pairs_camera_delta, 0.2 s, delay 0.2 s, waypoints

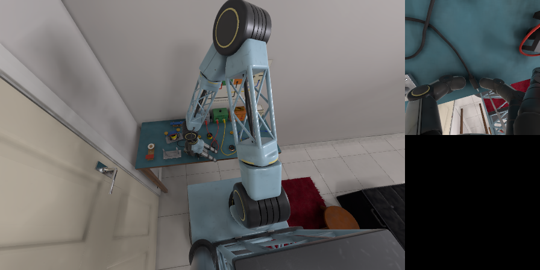R -35 136 947, 11 58 81, 98 8 -19, 27, tips 0 -26 157, 30 125 157, 0 24 160, -30 125 157. Camera 1666, 0 -56 -83

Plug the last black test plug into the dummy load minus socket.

position x=+1 y=+0 z=-1 rotation rx=+0.1 ry=+0.1 rz=-0.4 grip=+1 thumb thumb_x=+0 thumb_y=-1 thumb_z=+1 middle middle_x=+0 middle_y=+1 middle_z=-1 ring ring_x=+0 ring_y=+1 ring_z=-1
